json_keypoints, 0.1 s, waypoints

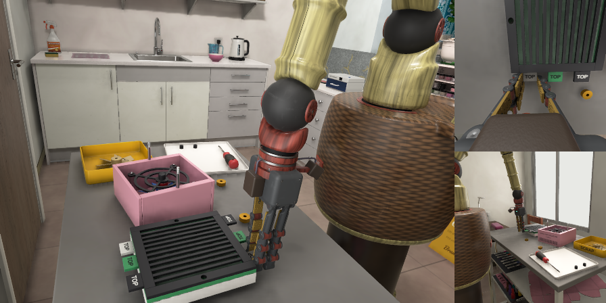R 416 371 45, 7 3 -100, 39 -92 0, 30. Camera 510 848 434, -4 -93 -37, -100 2 7
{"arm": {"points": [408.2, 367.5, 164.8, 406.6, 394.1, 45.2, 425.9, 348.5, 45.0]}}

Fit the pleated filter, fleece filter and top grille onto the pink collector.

{"arm": {"points": [408.5, 367.3, 215.1, 408.2, 390.3, 95.5, 424.2, 351.8, 95.3]}}
